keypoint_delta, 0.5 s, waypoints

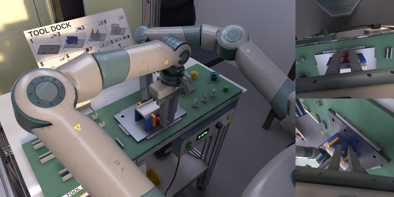R 7 558 654, 7 54 -84, 61 64 47, 20. L 73 554 538, 0 100 0, -79 0 -62, 22. Base. Camera 1485, 1 65 76, 100 -2 0

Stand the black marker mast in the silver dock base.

R524423512477559541498555565 L453454481511500490490500509 B500500500
